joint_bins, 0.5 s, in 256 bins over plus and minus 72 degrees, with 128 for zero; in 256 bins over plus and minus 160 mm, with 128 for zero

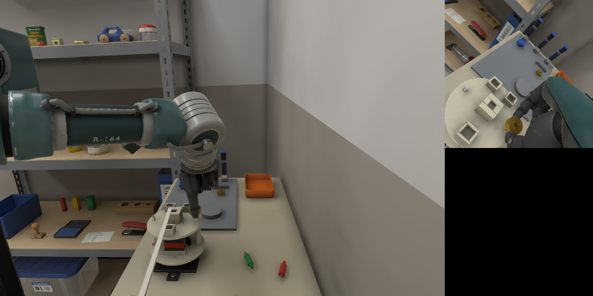R joints 53 74 -63 95 114 -66 -71, 465 -306 120, 1 -1 -100, 18 98 0, 10, tips 15 28 124, 16 62 126, 7 44 63, -10 43 55, -22 42 50. Torso joints 813. Base. Camera 389 -793 397, 26 92 -30, 96 -29 -4

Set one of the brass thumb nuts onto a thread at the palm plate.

127 127 128 127 128 129 127 0 128 128 128 128 128 128 128 128 128 128 128 128 128 128 128 128 128 128 128
